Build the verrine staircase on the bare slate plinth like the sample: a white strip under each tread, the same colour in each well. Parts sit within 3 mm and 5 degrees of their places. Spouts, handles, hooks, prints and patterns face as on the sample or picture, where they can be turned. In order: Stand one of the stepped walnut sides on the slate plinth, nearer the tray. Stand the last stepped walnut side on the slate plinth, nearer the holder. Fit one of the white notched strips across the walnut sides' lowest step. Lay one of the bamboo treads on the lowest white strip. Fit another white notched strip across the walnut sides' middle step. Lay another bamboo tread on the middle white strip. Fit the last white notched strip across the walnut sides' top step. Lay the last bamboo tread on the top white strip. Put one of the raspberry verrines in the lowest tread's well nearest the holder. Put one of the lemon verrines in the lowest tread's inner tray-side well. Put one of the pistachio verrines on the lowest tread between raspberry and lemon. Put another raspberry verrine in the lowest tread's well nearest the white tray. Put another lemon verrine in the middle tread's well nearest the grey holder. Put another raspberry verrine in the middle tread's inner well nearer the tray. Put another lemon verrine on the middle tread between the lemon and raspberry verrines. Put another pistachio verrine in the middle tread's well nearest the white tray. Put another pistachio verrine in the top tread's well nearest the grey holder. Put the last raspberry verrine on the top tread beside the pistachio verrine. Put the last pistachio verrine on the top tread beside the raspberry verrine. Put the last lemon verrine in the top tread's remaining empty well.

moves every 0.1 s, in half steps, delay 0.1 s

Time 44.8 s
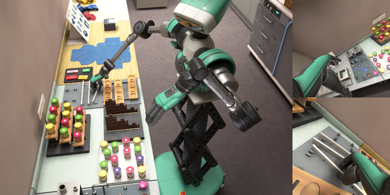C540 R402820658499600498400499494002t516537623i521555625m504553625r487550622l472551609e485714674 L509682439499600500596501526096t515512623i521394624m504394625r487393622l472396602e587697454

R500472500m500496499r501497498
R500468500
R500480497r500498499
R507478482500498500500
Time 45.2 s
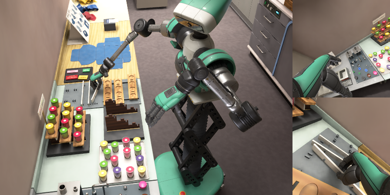C540 R402816658499600498400499494002t516537623i521555625m504552625r488549621l472551609e486711677 L509682439499600500596501526096t515512623i521394624m504394625r487393622l472396602e587697454

R515452452500492500500
R519432431500488500500
R522430428499488501500
R519442439499490501500
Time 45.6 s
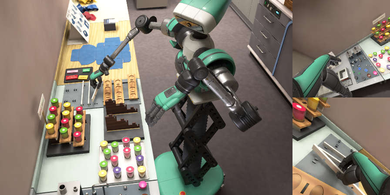C540 R404805647499600498401499488002t516537623i521555625m504552625r487549621l472551609e490705682 L509682439499600500596501526096t515512623i521394624m504394625r487393622l472396602e587697454

R515456455500492500500
R509470469500494500500
R504482482
R503492492499498499500
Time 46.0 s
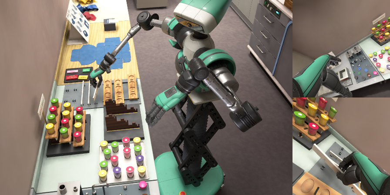C540 R407797638498600498402498483002t516537623i521555625m504552625r487549621l472551609e491703684 L509682439499600500596501526096t515512623i521394624m504394625r487393622l472396602e587697454

hold
hold
hold
B497499500
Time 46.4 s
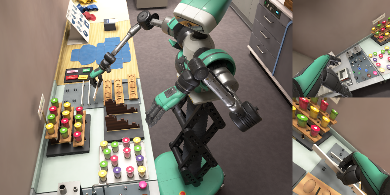C540 R407796638499600497402498482002t516537623i521555625m504552625r487549621l472551609e491703684 L509682439499600500596501526096t515512623i521394624m504394625r487393622l472396602e587697454

B488499500
B475498500
B461497500
R513490504500500503500 B450496500
